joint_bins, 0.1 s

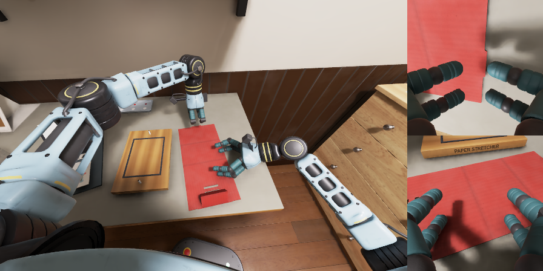R joints 29 35 -43 109 97 -62 34, 399 25 30, -10 90 -43, 99 11 0, 75, tips 19 -46 131, 19 45 131, -19 47 131, -19 -46 131. L joints 89 25 -91 62 -80 94 62, 549 148 32, -19 -9 -98, 88 42 -21, 23, tips 19 20 109, 19 -20 109, -19 -19 109, -19 20 109. Torso joints 674. Base. Head 13 50. Camera 127 18 470, 63 15 -76, 23 -97 0

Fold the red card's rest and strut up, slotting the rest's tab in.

128 128 128 128 128 128 128 172 128 128 128 128 128 128 128 128 128 128 128 128 125 127 127 126 127 125 126 53 128 128 128 128 128 128 128 128 128 128 128 128 128 128 128 128 128 128
